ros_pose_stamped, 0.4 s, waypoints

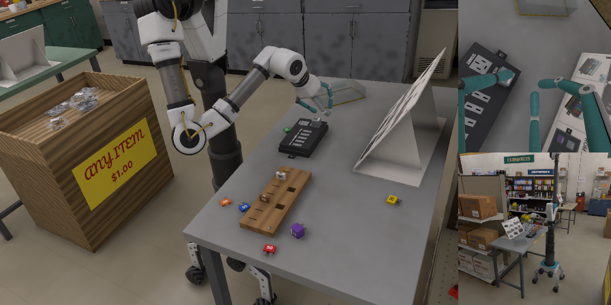R 404 104 987, 18 58 -79, 97 3 25, 35, tips 0 -46 200, 11 7 200, -11 7 200. Base. Camera 834 -1005 1636, -52 65 -55, 83 54 -15
pose: {position: {x: 0.4040, y: 0.1038, z: 0.9868}, orientation: {x: -0.631, y: -0.707, z: -0.292, w: 0.132}}
gripper: {position: 0.0350}
thumb: {thumb_x: 0.0000, thumb_y: -0.0455, thumb_z: 0.1997}
index: {index_x: 0.0108, index_y: 0.0071, index_z: 0.1999}
middle: {middle_x: -0.0112, middle_y: 0.0068, middle_z: 0.1999}
base: {forward: 0.0000, left: 0.0000, turn_left: 0.000}

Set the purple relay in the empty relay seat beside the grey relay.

pose: {position: {x: 0.4065, y: 0.0870, z: 0.9972}, orientation: {x: -0.594, y: -0.737, z: -0.299, w: 0.117}}
gripper: {position: 0.0346}
thumb: {thumb_x: 0.0000, thumb_y: -0.0446, thumb_z: 0.1998}
index: {index_x: 0.0106, index_y: 0.0074, index_z: 0.1999}
middle: {middle_x: -0.0118, middle_y: 0.0072, middle_z: 0.2005}
